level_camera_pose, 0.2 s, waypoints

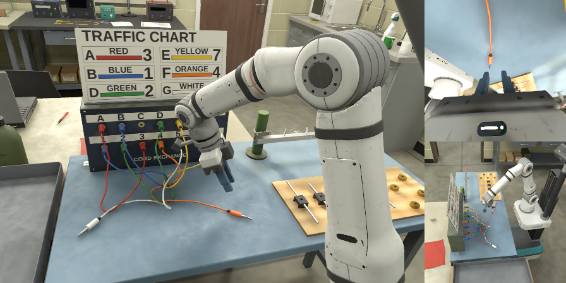R 82 507 630, 46 88 -8, 17 0 99, 27. Base. Camera 1464, 4 52 85, 100 -8 0
R521627408546588492517500599027 B500500500

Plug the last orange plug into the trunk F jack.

R523631405545588486530500595027
